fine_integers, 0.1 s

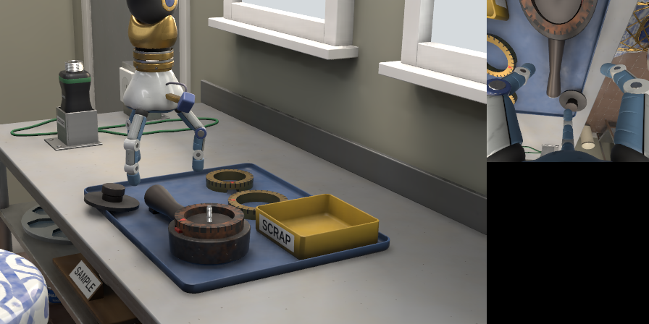R 449 130 109, 0 1 -100, -90 43 0, 111, tips 0 -63 147, 55 32 147, -55 32 147. Camera -73 -945 481, 51 81 -30, 85 -53 1
44857,12950,10855,-16702,26550,51,11067,0,-6340,14705,5491,3166,14676,-5465,3177,14692

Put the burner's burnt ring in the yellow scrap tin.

45920,7641,10867,-16116,26890,-21,11117,0,-6366,14701,5542,3212,14656,-5508,3197,14686
